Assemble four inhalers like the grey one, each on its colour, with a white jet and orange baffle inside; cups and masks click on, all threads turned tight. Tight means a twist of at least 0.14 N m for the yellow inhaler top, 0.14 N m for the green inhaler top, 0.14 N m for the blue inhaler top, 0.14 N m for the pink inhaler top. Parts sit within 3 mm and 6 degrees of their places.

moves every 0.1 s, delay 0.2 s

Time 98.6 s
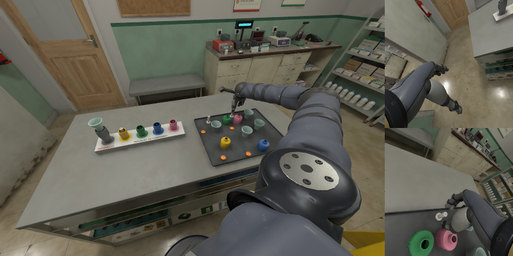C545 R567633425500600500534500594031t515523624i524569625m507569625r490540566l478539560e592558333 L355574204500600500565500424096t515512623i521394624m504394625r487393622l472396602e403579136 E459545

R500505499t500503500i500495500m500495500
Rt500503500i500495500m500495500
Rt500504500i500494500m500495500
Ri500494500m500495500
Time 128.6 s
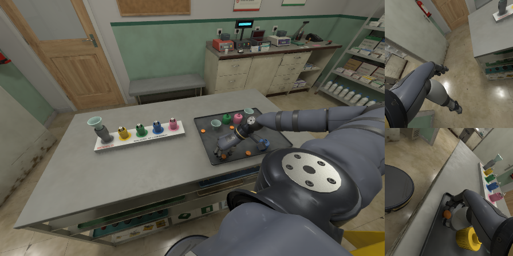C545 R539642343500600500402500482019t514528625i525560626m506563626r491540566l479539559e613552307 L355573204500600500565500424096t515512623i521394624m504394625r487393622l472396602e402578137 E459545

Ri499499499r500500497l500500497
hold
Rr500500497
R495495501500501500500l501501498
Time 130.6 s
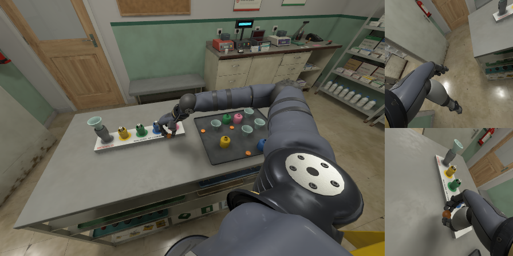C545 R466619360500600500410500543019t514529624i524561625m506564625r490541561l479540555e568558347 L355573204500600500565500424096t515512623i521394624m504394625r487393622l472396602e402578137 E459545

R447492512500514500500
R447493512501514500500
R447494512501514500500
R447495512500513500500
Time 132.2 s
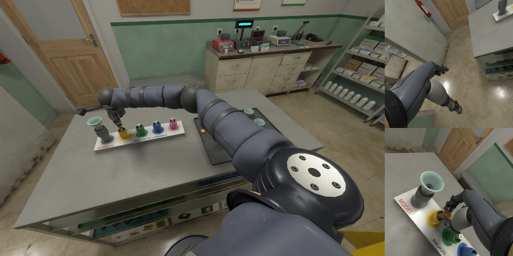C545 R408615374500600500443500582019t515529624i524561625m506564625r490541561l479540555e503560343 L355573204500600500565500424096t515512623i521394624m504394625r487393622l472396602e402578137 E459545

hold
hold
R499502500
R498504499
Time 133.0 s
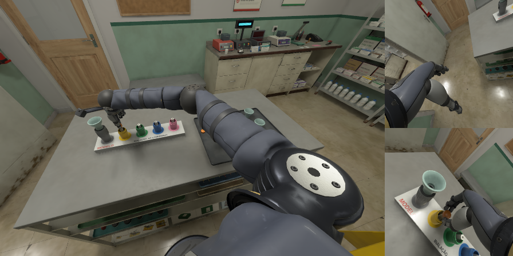C545 R408617373500600500443500582019t515529624i524561625m506564625r490541561l479540555e502561343 L355573204500600500565500424096t515512623i521394624m504394625r487393622l472396602e402578137 E459545

R500505500
R500504500
R500502500
hold
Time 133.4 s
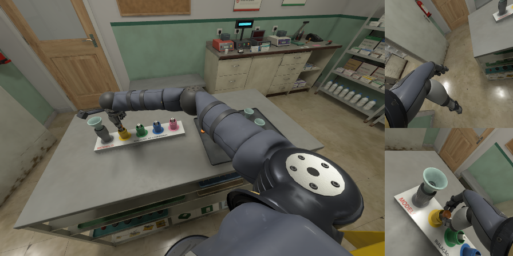C545 R408619373500600500443500582019t515529624i524561625m506564625r490541561l479540555e502562342 L355573204500600500565500424096t515512623i521394624m504394625r487393622l472396602e402578137 E459545

R500500500
hold
Rt500503500
Rt500501500i500499500m500499500
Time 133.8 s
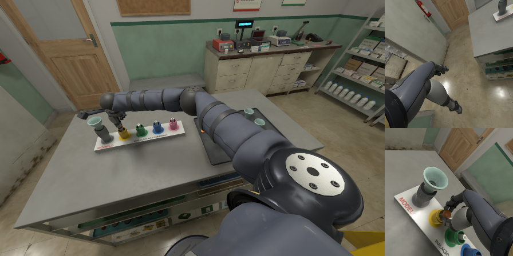C545 R408620374500600500443500582019t515529624i524561625m506564625r490541561l479540555e502562342 L355573204500600500565500424096t515512623i521394624m504394625r487393622l472396602e402578137 E459545

R500499500t500499500i500501500m500501500
R500498500t500498500i500503500m500503500
R501497500t500497500i500504500m500504500
R503491500500501500500t500496500i500505500m500505500
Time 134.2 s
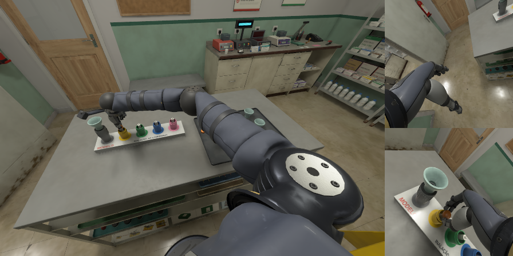C545 R408619374500600500443500582021t514527624i524562625m506565625r490541561l479540555e502562342 L355573204500600500565500424096t515512623i521394624m504394625r487393622l472396602e402578137 E459545

R508485501500503500500t500489500i500514500m500511500r500500502l500500502
R522486503500508500500t500489500i500515500m500512500
R536491505500513500500r500501503e527490513
R546495507500517500500r500500502l500500502
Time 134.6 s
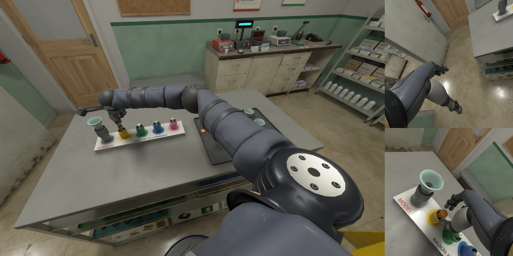C545 R412615374500600500447500585042t514518625i524574626m506575625r490541562l479540556e506560345 L355573204500600500565500424096t515512623i521394624m504394625r487393622l472396602e402578137 E459545

R550497507499519499500t501498500r500500502
R551498508499519499500r500500502
R551500507500519500500r500500502l500499501
R551501507500519500500
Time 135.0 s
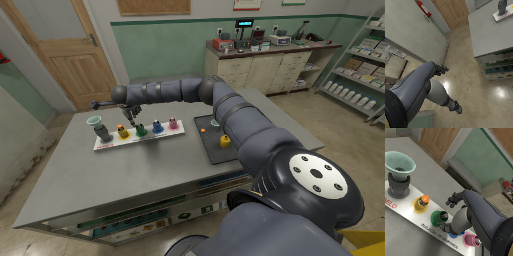C545 R432612377500600500471500596050t515514624i524580625m506580625r490541565l478540558e521556350 L355571204500600500565500424096t515512623i521394624m504394625r487393622l472396602e402577137 E459545

R552502507499519499500r500499501e532497504
R552503508499520499500l501500501e531496503
R551503508500520499500
R551504507500519499500
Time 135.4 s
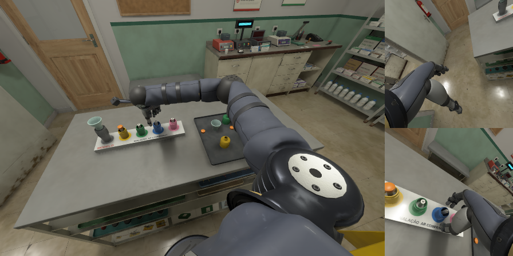C545 R457614380499600500504500600051t515514624i524580625m506580625r490540566l479539559e535556352 L355573204500600500565500424096t515512623i521394624m504394625r487393622l472396602e402578137 E459545

R550501507500519500500
R551503507500519500500
R551504507499519500500
R551505507499519499500e530500495
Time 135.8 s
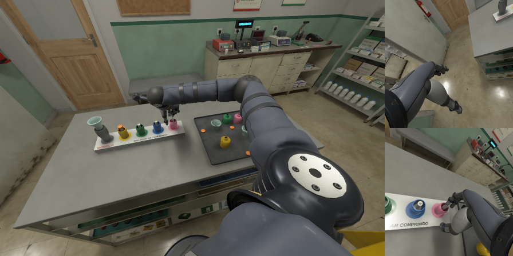C545 R479615383499600501531500595051t515514624i524580625m506580625r490540566l479539560e550557351 L355572204500600500565500424096t515512623i521394624m504394625r487393622l472396602e402578137 E459545

R551505507500519499500e529498494
R550505508500519499500e528499493
R551505507500519500500e530500491
R551505507500519500500
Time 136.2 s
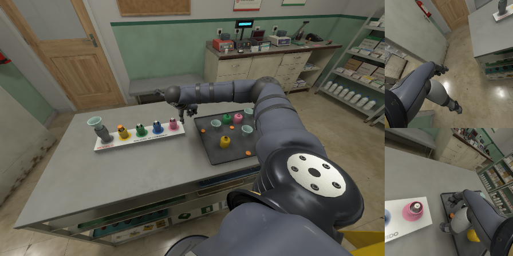C545 R498617386500600500554500584051t515514624i524580625m506580625r490540566l479539560e563558348 L355573204500600500565500424096t515512623i521394624m504394625r487393622l472396602e402578137 E459545

R551506507500519500500
R551507508500519499500
R550508508500519499500
R550509507499519500500
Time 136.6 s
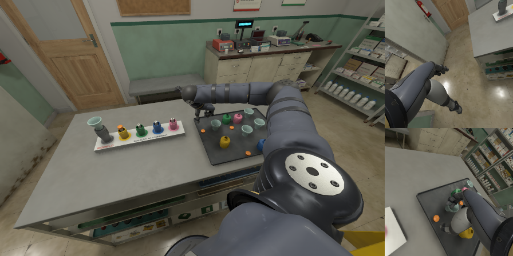C545 R520620389500600501575500566051t515514624i524580625m506580625r490540566l479539560e575558344 L355573204500600500565500424096t515512623i521394624m504394625r487393622l472396602e402578137 E459545

R551509507500519500500
R551510507500519500500
R550512507500519500500
R547515507500518500500
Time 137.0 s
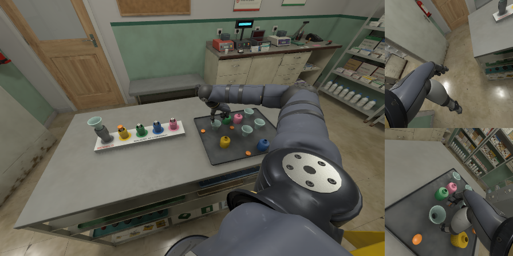C545 R542624392500600500591500542051t515514624i524580625m506580625r490540566l479539560e585558338 L355573204500600500565500424096t515512623i521394624m504394625r487393622l472396602e402578137 E459545

R541517506500516499500
R529517504500511499500
R516514502500506500500
R507508500
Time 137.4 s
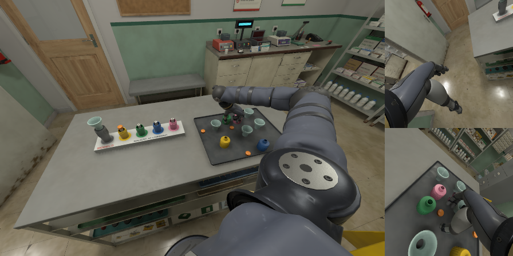C545 R560631394500600500598500519051t515514624i524580625m506580625r490540566l479539560e589559335 L355573204500600500565500424096t515512623i521394624m504394625r487393622l472396602e402578137 E459545

hold
R500500500
hold
hold
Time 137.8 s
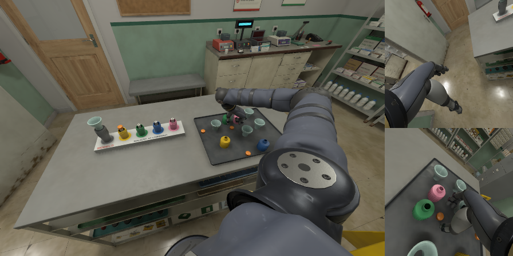C545 R561633394500600500598500518051t515514624i524580625m506580625r490540566l479539560e589559335 L355573204500600500565500424096t515512623i521394624m504394625r487393622l472396602e402578137 E459545

hold
R499507500t500505500i500495500m500495500
R498515501
R499518501t500505500i500495500m500495500
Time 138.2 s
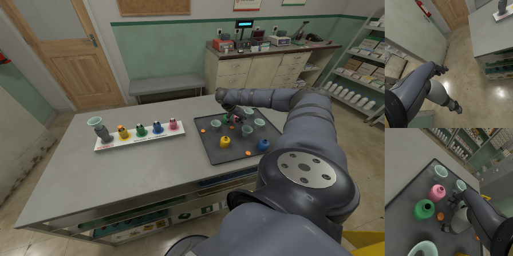C545 R560635395500600500598500518047t515516625i524578626m506577625r490540566l479539560e589560336 L355573204500600500565500424096t515512623i521394624m504394625r487393622l472396602e402578137 E459545

R499516501t500504500i500495500m500495500e495500504
R500512500t500504500i500495500m500495500
R500508500t500504500i500495500m500495500
R500505499t500504500i500494500m500495500
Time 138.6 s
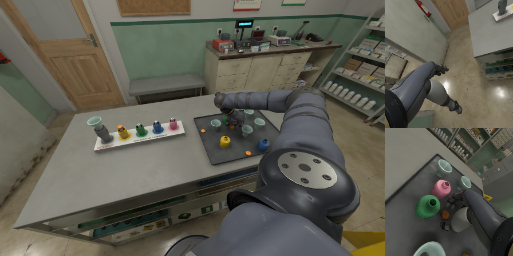C545 R560640395500600500598500518035t515521625i524571626m506571625r490540566l479539560e587560337 L355572204500600500565500424096t515512623i521394624m504394625r487393622l472396602e402578137 E459545

R500502500t500504500i500494500m500495500
Rt500505500i500494500m500495500
Rt500505500i500494500m500495500
Rt500505500i500494500m500495500
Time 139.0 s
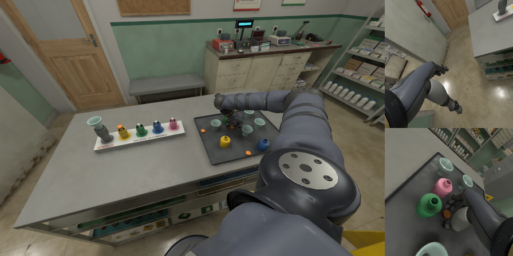C545 R560641395500600500598500518026t515525625i524565626m506566625r490540566l479539560e586560337 L355572204500600500565500424096t515512623i521394624m504394625r487393622l472396602e402578137 E459545

Rt500505500i500494500m500495500
Rt500501500m500494500
Rt500505499i499498499m500498499r500500499l500500499
Rt500506498r500500497l500500498
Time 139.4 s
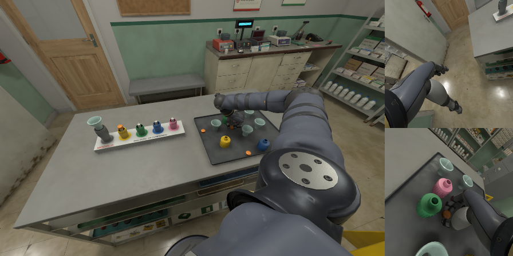C545 R560641395500600500598500518019t515527625i524560626m506561626r490540566l479539560e586560337 L355572204500600500565500424096t515512623i521394624m504394625r487393622l472396602e402578137 E459545

Rt500507498i499499499l500500497
R500498500r500500497
R498486500500499500500r500501497l500500498
R493473499500497500500
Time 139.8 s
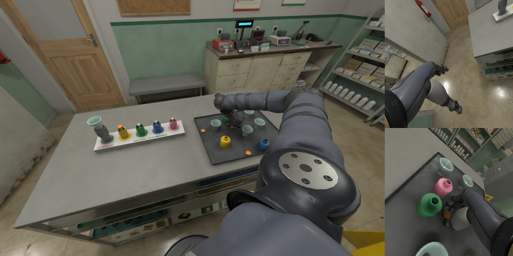C545 R560641395500600500598500518019t515528624i524561626m506562626r490540564l479540557e586560337 L355572204500600500565500424096t515512623i521394624m504394625r487393622l472396602e402578137 E459545

R479467497500492500500
R466468495500487500500
R456473495500483500500
R454479495500481500500
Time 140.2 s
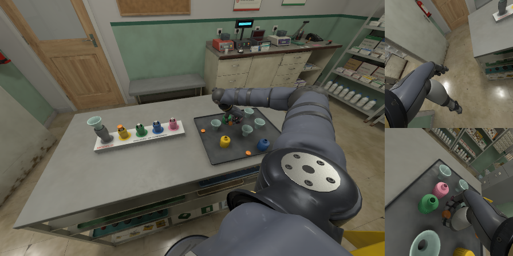C545 R552629394500600500596500529019t515528624i524561626m506562626r490541561l478540556e587558337 L355572204500600500565500424096t515512623i521394624m504394625r487393622l472396602e402578137 E459545

R454484495500481500500
R454487495500482500500
R454488494500482500500
R454490494500481500500e479498511
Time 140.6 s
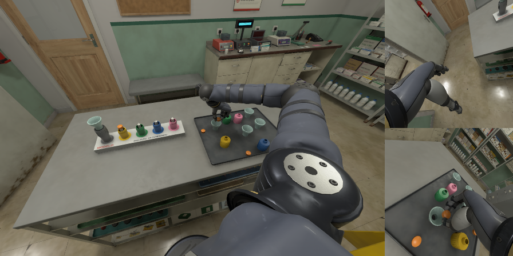C545 R532621392500600500584500554019t515528624i524561626m506562626r490541561l478540556e581558341 L355572204500600500565500424096t515512623i521394624m504394625r487393622l472396602e402578137 E459545

R454491494500481500500e477497511
R454492495500482500500e478498510
R454493494500482501500e476497510
R454494494500481501500e475499509
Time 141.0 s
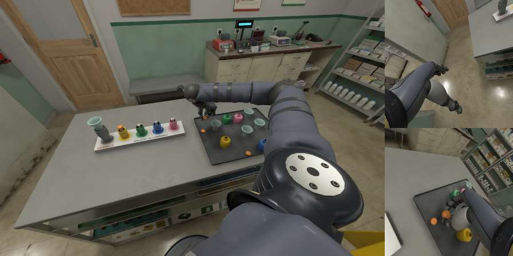C545 R512617389500600500566500575019t515528624i524561626m506562626r490541561l478540556e572558345 L355573204500600500565500424096t515512623i521394624m504394625r487393622l472396602e402578137 E459545

R454494495500481500500e476501508
R454495495500482500500e473498508
R454495494500482500500e473497507
R455495494500481500500
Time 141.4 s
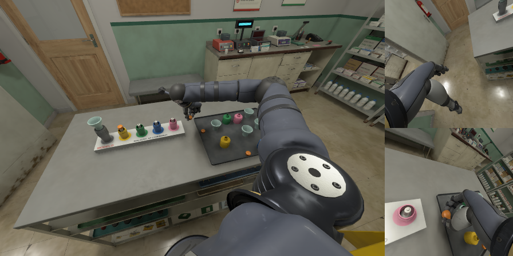C545 R492615387500600500543500590019t515528624i524561626m506562626r490541561l478540556e561557349 L355572204500600500565500424096t515512623i521394624m504394625r487393622l472396602e402578137 E459545

R454496494500481501500
R454497494500482501500
R455498495500482500500
R455498495500481500500
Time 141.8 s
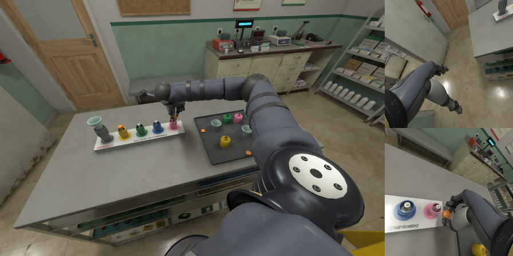C545 R472613384500600500516500599019t515528624i524561626m506562626r490541561l478540556e549556351 L355572204500600500565500424096t515512623i521394624m504394625r487393622l472396602e402578137 E459545

R454498494500481501500e472497501
R454499494500482501500
R454500494500482501500
R455502494500482501500t501504499i500497499m500497498r500501499l501501499
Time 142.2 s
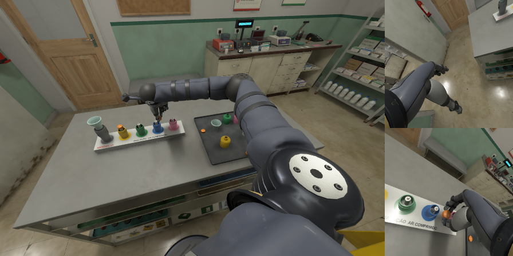C545 R453612382500600500489500599019t515528624i524561626m506562626r490541561l478540556e536556352 L355572204500600500565500424096t515512623i521394624m504394625r487393622l472396602e402578137 E459545

R458503495501483500500
R463504496501485500500
R474505497500489501500
R485505498500493501500
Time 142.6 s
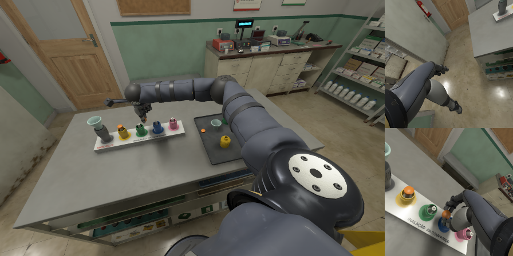C545 R433613380501600500462500593019t515527624i524560625m506561624r490542561l479541555e524557350 L355572204500600500565500424096t515512623i521394624m504394625r487393622l472396602e402578137 E459545

R493504499t501505499i499498500m500499500
R497502500500499501500
R499501500
hold
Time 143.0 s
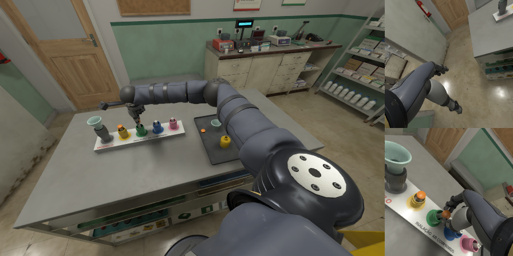C545 R430615379500600500458500591019t516527624i524561626m506562625r490542561l479541555e521559350 L355572204500600500565500424096t515512623i521394624m504394625r487393622l472396602e402578137 E459545

hold
hold
hold
hold
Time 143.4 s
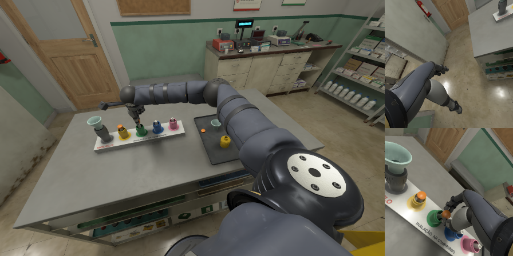C545 R430615379500600500458500591019t516527624i524561626m506562625r490542561l479541555e521559350 L355572204500600500565500424096t515512623i521394624m504394625r487393622l472396602e402578137 E459545

hold
hold
hold
R500502501e499496500
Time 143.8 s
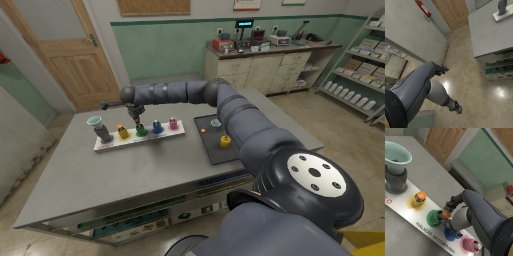C545 R430615379500600500458500591019t516527624i524561626m506562625r490542561l479541555e521559350 L355572204500600500565500424096t515512623i521394624m504394625r487393622l472396602e402578137 E459545

R499504502e498499499
R499505501e499502499
R499506500e499502500
R500505500
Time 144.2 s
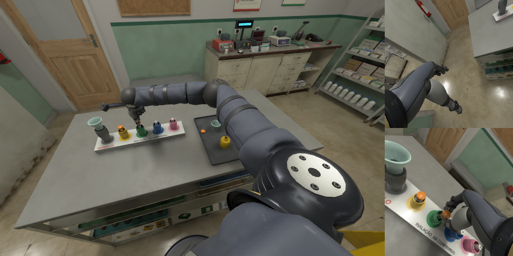C545 R430618380500600500458500591019t516527624i524561626m506562625r490542561l479541555e521560349 L355574204500600500565500424096t515512623i521394624m504394625r487393622l472396602e403579137 E459545

R500504500
R500503500
R501505499
hold
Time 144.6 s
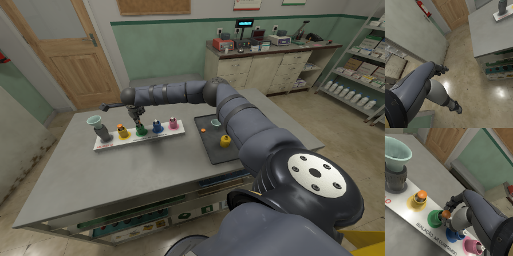C545 R430618380500600500458500591019t516527624i524561626m506562625r490542561l479541555e521559349 L355571204500600500565500424096t515512623i521394624m504394625r487393622l472396602e402577137 E459545

R500501500
hold
hold
R500499500t500504499i500498499
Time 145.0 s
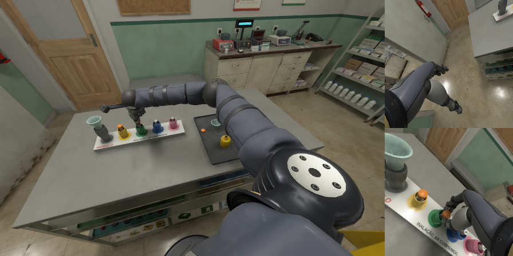C545 R430618380500600500458500591019t516527624i524561626m506562625r490542561l479541555e521559349 L355571204500600500565500424096t515512623i521394624m504394625r487393622l472396602e402577137 E459545

Rt500501500i500499500m500499500
R500498500t500499500i500501500m500501500
R501497500t500498500i500502500m500502500
R503488500t500497500i500504500m500504500
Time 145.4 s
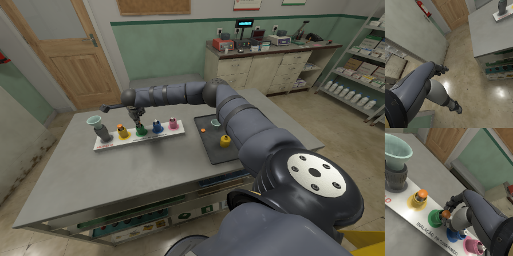C545 R429618380500600500458500591020t516527624i524561626m506562625r490542561l479541555e521559349 L355571204500600500565500424096t515512623i521394624m504394625r487393622l472396602e402577137 E459545

R507480501501500500500t500496500i500505500m500505500
R521480504502501500500t500489500i500515500m500512500r500500502l500500502
R537485507503503501500t500482500i500521499m500519500r500498503l500499503
R548493509503504501500i500519499m500518500r500498503l500498503e545493506
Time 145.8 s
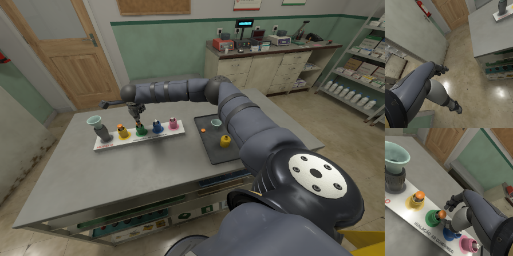C545 R434611381500600501459498591031t515522624i524568626m506568625r490542561l479541555e525556351 L355572204500600500565500424096t515512623i521394624m504394625r487393622l472396602e402577137 E459545

R551498510503504501500t500491500r500499503l500499503
R551502510504504501500i500504500
R551505509504504501500
R551507508504505501500r500500501
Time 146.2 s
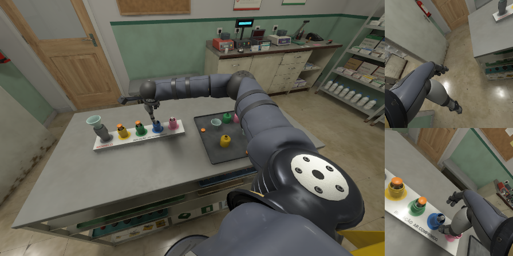C545 R454609385498600507464492593064t515507625i524586625m506586625r490540565l479539559e545554352 L355571204500600500565500424096t515512623i521394624m504394625r487393622l472396602e401577137 E459545

R551507509504505501500
R551509509503504501500e545501488
R550511509503504501500e543499486
R550511509504504501500
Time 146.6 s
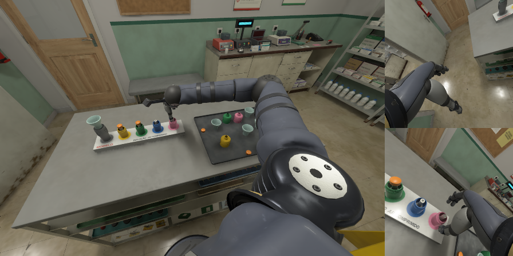C545 R479614389496599514471486595064t515507625i524586625m506586625r490540566l479539560e565557348 L355571204500600500565500424096t515512623i521394624m504394625r487393622l472396602e401577137 E459545

R550513509504504501500
R549514509504504501500
R548515509504504501500
R544515508503504501500
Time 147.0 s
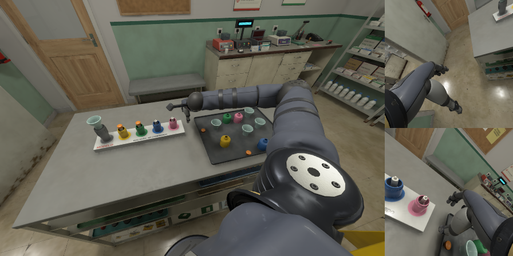C545 R498618393496598519477480595064t515507625i524586625m506586625r490540566l479539560e582557340 L355571204500600500565500424096t515512623i521394624m504394625r487393622l472396602e402577137 E459545

R538516507503503501500
R526515505502502501500
R515512503
R506506501501501500500
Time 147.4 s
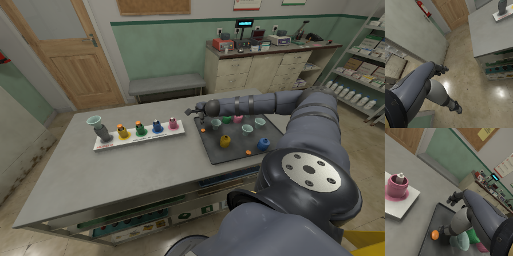C545 R514625396495597524481476595064t515507625i524586625m506586625r490540566l479539560e592558333 L355571204500600500565500424096t515512623i521394624m504394625r487393622l472396602e401577137 E459545

R502502501
hold
R500500500
hold
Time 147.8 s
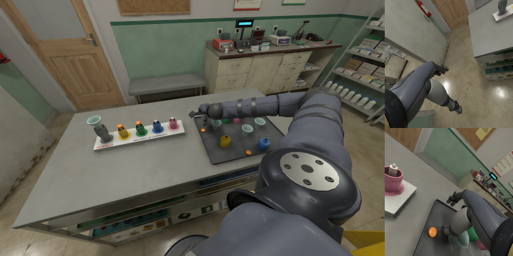C545 R515627396495597525482475595064t515507625i524586625m506586625r490540566l479539560e593558332 L355571204500600500565500424096t515512623i521394624m504394625r487393622l472396602e402577137 E459545

hold
R499510501
R498519502
R499519502
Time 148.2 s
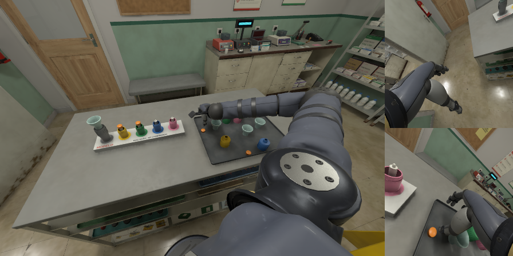C545 R515628396495597525482475595064t515507625i524586625m506586625r490540566l479539560e592558333 L355571204500600500565500424096t515512623i521394624m504394625r487393622l472396602e401577137 E459545

R500514501
R500510500
R500507500
R499503506
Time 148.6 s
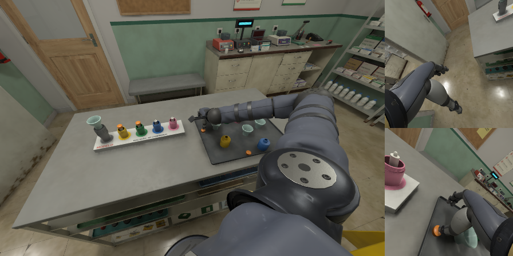C545 R515635397495597525482475595064t515507625i524586625m506586625r490540566l479539560e590560334 L355571204500600500565500424096t515512623i521394624m504394625r487393622l472396602e401577137 E459545

R499503512
R499503516
R500503516t499500500
R500503516
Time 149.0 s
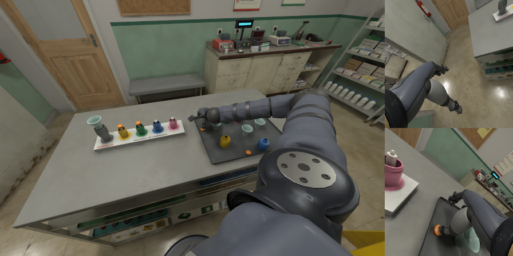C545 R514635401495597524482475595065t515507624i524586625m506586625r490540566l479539560e589560336 L355571204500600500565500424096t515512623i521394624m504394625r487393622l472396602e402577137 E459545

R500503515
R499503515e492497506
R500503515e493497505
R500502510t500501500e497500502
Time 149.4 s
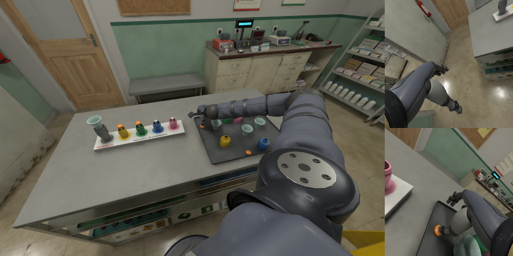C545 R514635408495597524482476595065t515507624i524586625m506586625r490540566l479539560e586560338 L355571204500600500565500424096t515512623i521394624m504394625r487393622l472396602e402577137 E459545

R501500504
R501495501
R501490500
R500491500
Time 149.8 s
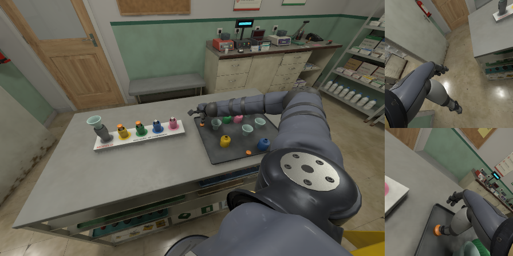C545 R514634409495597524482475595064t515507624i524586625m506586625r490540566l479539560e585560338 L355571204500600500565500424096t515512623i521394624m504394625r487393622l472396602e401577137 E459545

hold
hold
hold
R501496496495500499500t500504500i500496500m500496500
